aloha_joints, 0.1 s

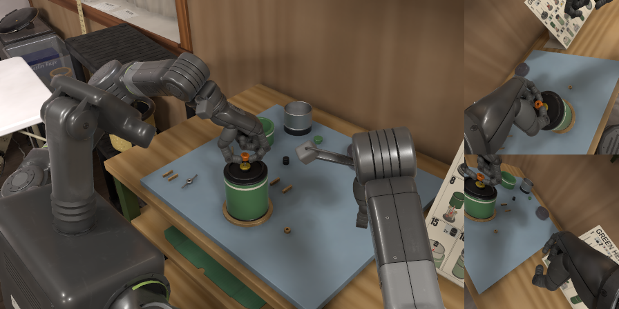R joints 135 70 -84 111 -76 84 -162, 449 -280 186, -1 0 -100, 88 47 -1, 16, tips 17 25 106, 17 69 108, 6 44 74, -10 40 66, -21 39 59. L joints 117 29 -68 113 87 -86 58, 437 0 152, -9 -8 -99, -86 52 4, 3, tips 18 -33 106, 19 -59 108, 7 -45 65, -10 -42 58, -21 -41 52. Torso joints 149. Base. Camera -84 -587 745, 52 62 -59, 74 -67 -6
[2.039, 0.502, -1.194, 1.969, 1.522, -1.508, 1.011, 0.04, 0.018, -0.033, 0.106, 0.019, -0.059, 0.108, 0.007, -0.045, 0.065, -0.010, -0.042, 0.058, -0.021, -0.041, 0.052, 2.361, 1.227, -1.464, 1.945, -1.318, 1.472, -2.829, 0.17, 0.017, 0.025, 0.106, 0.017, 0.069, 0.108, 0.006, 0.044, 0.074, -0.010, 0.040, 0.066, -0.021, 0.039, 0.059, 0.149, 0.000, 0.000, 0.000]

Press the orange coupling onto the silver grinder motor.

[1.989, 0.557, -1.170, 2.044, 1.464, -1.428, 1.050, 0.00, 0.018, -0.035, 0.105, 0.019, -0.055, 0.106, 0.007, -0.044, 0.066, -0.010, -0.042, 0.059, -0.021, -0.041, 0.053, 2.360, 1.227, -1.464, 1.945, -1.318, 1.472, -2.829, 0.17, 0.017, 0.025, 0.106, 0.017, 0.069, 0.107, 0.006, 0.044, 0.074, -0.010, 0.040, 0.066, -0.021, 0.039, 0.059, 0.149, 0.000, 0.000, 0.000]
